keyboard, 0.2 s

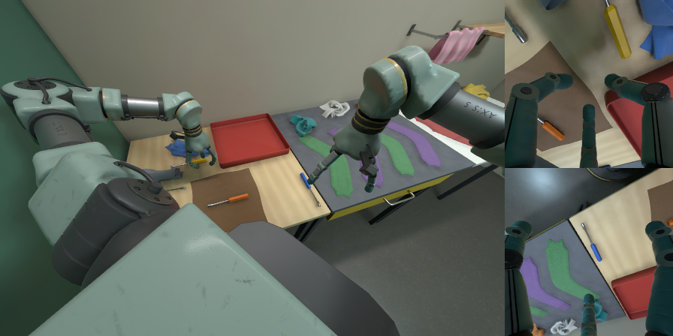R 231 358 283, 0 100 0, -77 0 64, 142, tips 0 -82 147, 71 41 147, -71 41 147. L -200 513 459, 0 100 0, -28 0 96, 47, tips 0 31 147, 27 -16 147, -27 -16 147. Base. Camera 590, 0 77 64, 100 0 0

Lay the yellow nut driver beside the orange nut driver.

L> a23 f5 w22 x1
